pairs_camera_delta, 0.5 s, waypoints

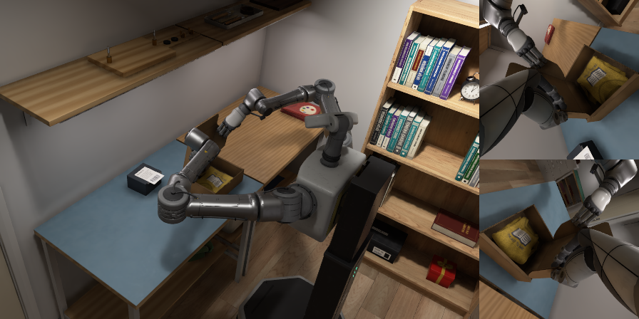R -74 -120 2070, -50 49 72, -54 47 -70, 2, tips 16 37 134, 24 53 134, 6 57 135, -11 60 132. L -202 -15 1908, -50 49 71, -57 44 -70, 3, tips 16 -34 134, 24 -53 134, 7 -53 136, -11 -59 132. Base. Camera 2161, 10 -79 -60

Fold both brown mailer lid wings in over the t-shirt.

R: position x=-4 y=+9 z=-9 rotation rx=-4.9 ry=+6.5 rz=+11.5 grip=-1 thumb thumb_x=+1 thumb_y=+6 thumb_z=-2 index index_x=+0 index_y=+1 index_z=+0 middle middle_x=+1 middle_y=-1 middle_z=-1 ring ring_x=+0 ring_y=-2 ring_z=-1 | L: position x=+10 y=-2 z=+10 rotation rx=+8.0 ry=-8.3 rz=-8.8 grip=-3 thumb thumb_x=+0 thumb_y=-8 thumb_z=-2 middle middle_x=+0 middle_y=+3 middle_z=-1 ring ring_x=+0 ring_y=+3 ring_z=-2 | base forward=+0 left=+0 turn_left=+0.0
